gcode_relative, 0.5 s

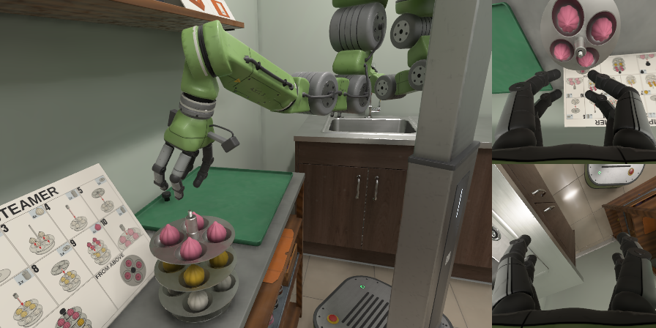R 409 -341 212, 0 0 -100, 0 100 0, 126, tips 18 -74 147, 18 74 147, -18 74 147, -18 -74 147. L 146 734 266, 34 12 -93, -35 94 0, 40, tips 18 28 147, 18 -28 147, -18 -28 146, -18 27 146. Base. Camera -342 1002 490, 70 -63 -33, -68 -73 -5

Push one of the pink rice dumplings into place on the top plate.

T2 G91 G1 X1.9 Y18.2 Z-4.6 A-2.4 B6.5 C-48.2 S40.7
